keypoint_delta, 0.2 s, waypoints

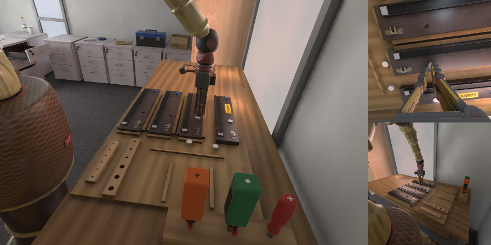R 90 414 712, 0 100 0, 19 0 98, 9. Base. Camera 487, 3 55 83, 100 -6 0

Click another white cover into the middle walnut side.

R514492454497499481504499518 B500500500
